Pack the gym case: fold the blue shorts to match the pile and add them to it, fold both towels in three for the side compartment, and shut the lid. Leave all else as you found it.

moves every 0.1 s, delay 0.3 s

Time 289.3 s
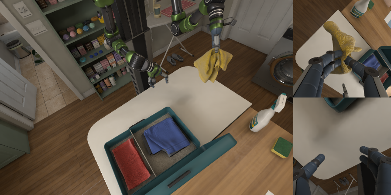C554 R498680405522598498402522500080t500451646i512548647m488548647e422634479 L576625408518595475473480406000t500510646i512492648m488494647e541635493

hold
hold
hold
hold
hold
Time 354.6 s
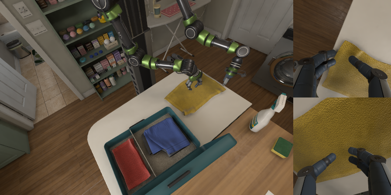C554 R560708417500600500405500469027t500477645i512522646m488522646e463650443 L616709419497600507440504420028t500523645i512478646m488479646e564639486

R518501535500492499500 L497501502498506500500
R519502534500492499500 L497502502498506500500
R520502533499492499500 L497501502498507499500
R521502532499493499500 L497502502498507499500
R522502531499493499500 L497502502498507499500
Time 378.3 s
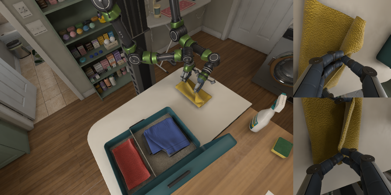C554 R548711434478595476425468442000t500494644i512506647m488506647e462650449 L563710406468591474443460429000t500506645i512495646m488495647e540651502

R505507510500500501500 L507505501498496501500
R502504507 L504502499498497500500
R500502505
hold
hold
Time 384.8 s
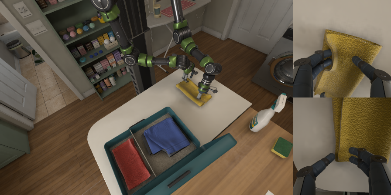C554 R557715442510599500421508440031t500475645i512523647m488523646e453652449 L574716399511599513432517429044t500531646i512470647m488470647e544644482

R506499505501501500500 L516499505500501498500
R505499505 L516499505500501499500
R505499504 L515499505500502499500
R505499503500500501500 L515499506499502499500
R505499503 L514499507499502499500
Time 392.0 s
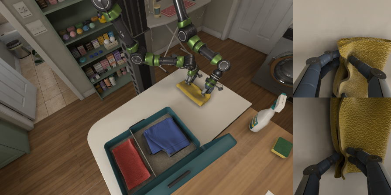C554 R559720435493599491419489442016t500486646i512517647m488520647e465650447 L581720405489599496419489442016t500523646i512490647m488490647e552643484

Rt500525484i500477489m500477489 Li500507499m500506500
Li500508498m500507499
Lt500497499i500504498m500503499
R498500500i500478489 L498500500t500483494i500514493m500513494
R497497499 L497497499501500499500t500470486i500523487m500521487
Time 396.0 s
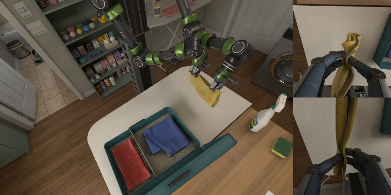C554 R558667407502600497415500448000t500495642i512512645m488512644e471646435 L577667374499600503415500448004t500519644i512499646m488497646e556626459

hold
hold
hold
hold
hold
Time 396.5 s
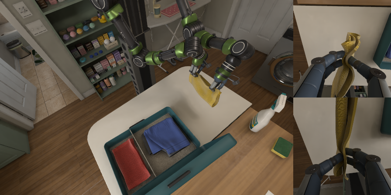C554 R558667407502600497415500448000t500495642i512512645m488512644e471646435 L577667374499600503415500448004t500519644i512499646m488497646e556626459

B500498500
B500494500
B500488500
B500481500
B500474500
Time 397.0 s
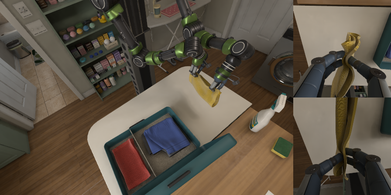C554 R557667406502600497415500448000t500495642i512512645m488512644e470646435 L577667374498600503415500448004t500519644i512499646m488497646e555626458

B500468500
B500462500
B500457500
B500452500
B500447500
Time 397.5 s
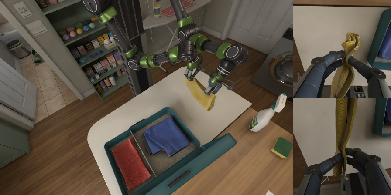C554 R544667396502600497415500448000t500495642i512512645m488512644e459646426 L563667364498600503415500448004t500519644i512499646m488497646e544626449

B500443500
B500440500
B500436500
B500433500
B500431500
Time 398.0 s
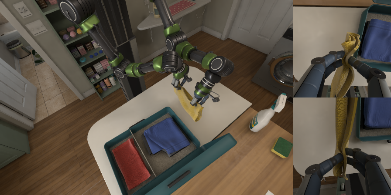C554 R523667380502600497415500448000t500495642i512512645m488512644e436646409 L543667348498600503415500448004t500519644i512499646m488497646e521626432

B500430500
B500428500
B500427500
B500428500
B500429500
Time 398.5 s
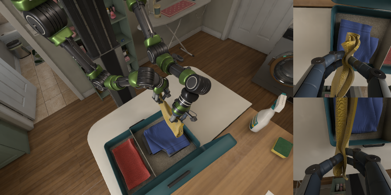C554 R491667355502600497415500448000t500495642i512512645m488512644e407646386 L510667323499600503415500448004t500519644i512499646m488497646e492626410

B500430500
B500431500
B500434500
B500437500
B500441500
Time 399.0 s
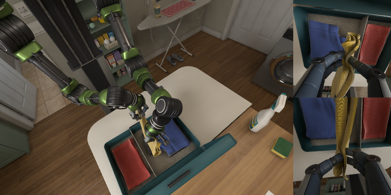C554 R464667335502600497415500448000t500495642i512512645m488512644e377646363 L483667303499600503415500448004t500519644i512499646m488497646e462626387

L501499502500500500500 B500445500
B500449500
B500454500
B500459500
B500465500
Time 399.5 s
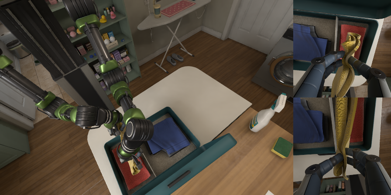C554 R439667316502600497415500448000t500495642i512512645m488512644e353646345 L459667284499600503415501448004t500519644i512499646m488497646e437626368

B500470500
B500477500
B500483500
B500489500
hold
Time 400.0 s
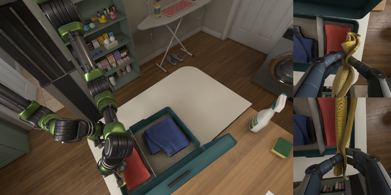C554 R425667305502600497415500448000t500495642i512512645m488512644e339646334 L444667273499600503415501448004t500519644i512499646m488497646e423626357

hold
hold
R502500502 L502500502
R502500501 L502500501
R504501500 L503501500
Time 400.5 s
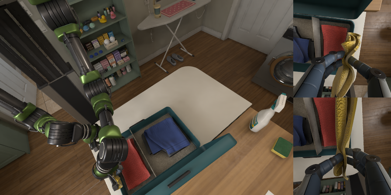C554 R423667304502600497415500448000t500495642i512512645m488512644e336646332 L443667272499600503415501448004t500519644i512499646m488497646e421626356

R506502501500501500500 L505501500
R509503502 L508502500500501500500
R511503502 L510502501
R511503502500501500500 L510502501
R509502502 L508502501
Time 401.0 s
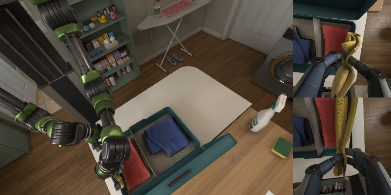C554 R425667303502600497414500448000t500495642i512512645m488512644e338646332 L445667271499600503414501448004t500519644i512499646m488497646e422625355

R507501502 L506501501
R504501501 L504500500
R502500501 L502499500499500501500
hold
hold
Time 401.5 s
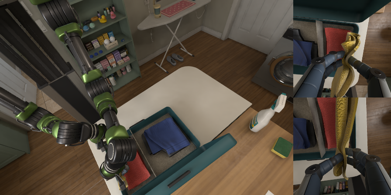C554 R430669304501600497414500449000t500495642i512512645m488512644e341644331 L449669271498600503414500449004t500519644i512499646m488497646e424624355

hold
hold
R498500501 L499500501
R498505501e500506500 L499505501e501503498
R498514501e500514500 L499514501e501512498
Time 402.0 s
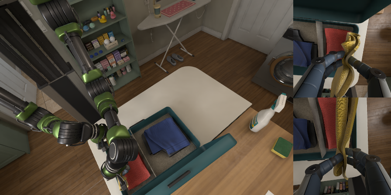C554 R430669304502600497414500449000t500495642i512512645m488512644e341644331 L449669271498600503414499449004t500519644i512499646m488497646e425623355

R499523501e500522500 L499523501e501519498
R499529501e500525500 L499528500e501523498
R499530501e500526500 L499529500e501523498
R499527501e500525500 L499526500e501523498
R499519501e502524499 L499519501e501522497
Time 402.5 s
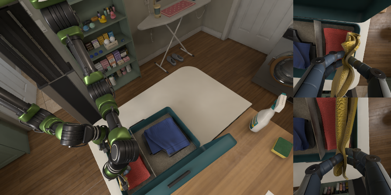C554 R430676304502600497414500449000t500495642i512512645m488512644e341650331 L449676271497600503414499449004t500519644i512499646m488497646e425630355

Re503516499 Le501514497
hold
hold
hold
hold
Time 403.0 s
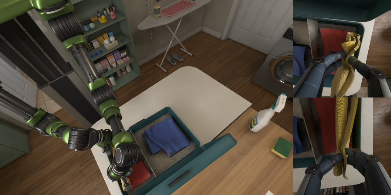C554 R430684304502600497414500449000t500495642i512512645m488512644e341659331 L449684271498600503414499449004t500519644i512499646m488497646e425639355

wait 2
R499502501 L499501500
R498505501 L498504500
R498509500 L498508500500501499500
R497511500 L497511500
R498514500 L498513499
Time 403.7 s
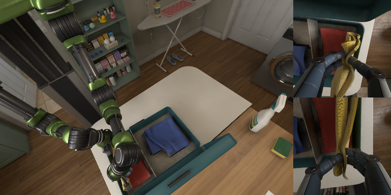C554 R430684304502600497414500449000t500495642i512512645m488512644e341659331 L449684271497600503414499449004t500519644i512499646m488497646e425638355

R498515500499501499500 L498515499
R499516501 L499515500
R499516502 L500515500500500499500
R501515503501500499500 L502514502501500499500
R504514504501500498500 L504513503501500498500
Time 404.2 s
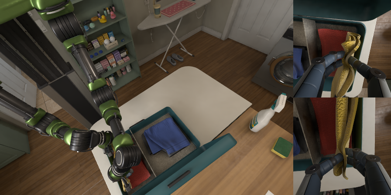C554 R429690303502600497414500449000t500495642i512512645m488512644e338660332 L448690271498600503414500450004t500519644i512499646m488497646e424639355

R507513506502500498500 L507512505501500498500
R509512508501500498500 L509512507501500498500
R511512509501500498500 L511512509501500498500
R512512509501500497500 L512511509501500498500
R512512509 L512511508501500498500
